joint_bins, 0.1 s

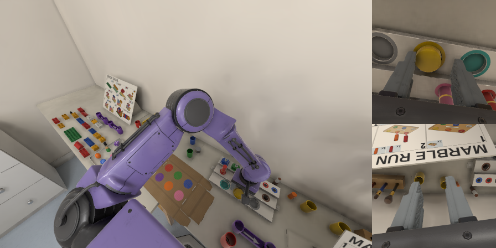R joints 170 -19 -29 112 48 -83 -22, 417 -339 319, 0 1 -100, -18 98 1, 33. L joints 125 -10 37 95 -27 -47 73, 441 -25 44, 0 0 -100, 3 100 0, 49. Torso joints 714. Base. Head 35 42. Camera 119 47 657, 61 43 -67, 57 -82 0

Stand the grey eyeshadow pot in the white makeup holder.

128 128 128 128 128 128 128 89 133 140 125 138 124 128 124 133 128 128 128 128 128 128
